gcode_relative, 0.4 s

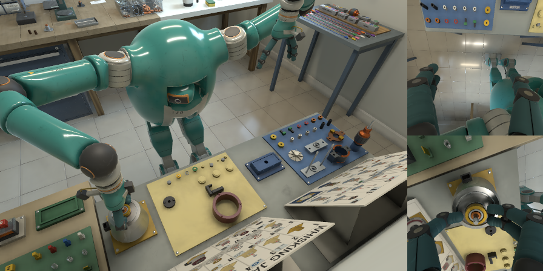R 487 -347 88, -1 0 -100, -97 25 1, 37, tips 0 -28 130, 12 27 130, -12 27 131. L 258 314 274, 0 0 -100, 0 -100 0, 126, tips 0 75 145, 12 -74 147, -12 -74 147. Base. Camera 849 -295 709, -61 32 -72, 46 89 1

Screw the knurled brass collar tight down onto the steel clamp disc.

T1 G91 G1 X0.0 Y0.7 Z0.6 A0.2 B0.1 C47.7 S37.4
